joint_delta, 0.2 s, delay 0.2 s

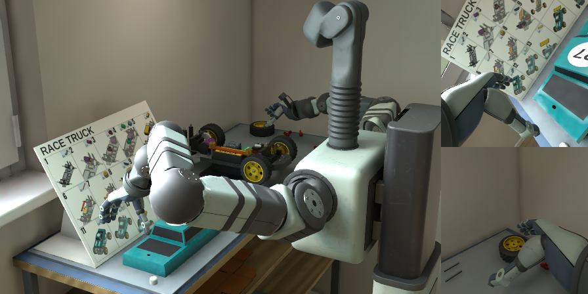R joints 145 89 28 74 16 6 -25, 551 -663 82, 79 22 -58, 37 -92 15, 81, tips 13 -19 98, 18 98 99, 3 99 100, -10 99 97. L joints 146 64 59 128 69 -1 -37, 442 257 115, -1 1 -100, -98 17 1, 81, tips 13 16 99, 17 -95 101, 4 -96 102, -11 -96 99. Torso joints 578. Base. Camera -377 1283 772, 46 -82 -35, -87 -49 -1

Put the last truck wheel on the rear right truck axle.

R434442468418475496613500t500500500i500500500m500500500r500500500 L500501500500500500500500t500500500i500500500m500499500r500500501 B500500500
